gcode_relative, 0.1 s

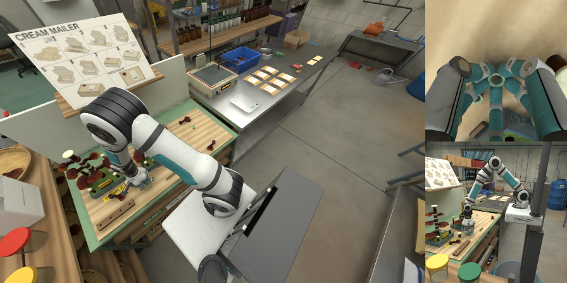R 485 186 34, 0 0 -100, 90 -44 0, 20, tips 0 -18 146, 17 -5 145, 11 14 146, -11 14 146, -16 -5 146. Base. Camera -9 134 856, 39 -44 -81, -74 -67 0

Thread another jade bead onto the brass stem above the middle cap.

G91 G1 X1.8 Y-3.0 Z16.3 A0.2 B-0.3 C0.5 S4.6
